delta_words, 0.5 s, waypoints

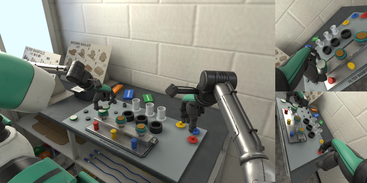R 155 378 507, 1 100 0, -9 0 100, 34, tips 15 22 124, 24 71 126, 6 72 125, -10 40 66, -22 39 60. L -152 445 727, -1 100 0, -66 0 -75, 20, tips 17 -22 107, 17 -70 108, 7 -44 64, -10 -41 57, -21 -40 52. Base. Camera 564, -1 45 89, 100 2 0

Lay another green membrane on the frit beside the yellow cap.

R right 0 ccw 1 close 1t500500500i500500500m500500500r500500500l501501499 L right 67 down 16 near 43 tipnear 1 cw 3 close 15t500497498i501506498m500499499r499499499l500499499 B500500500
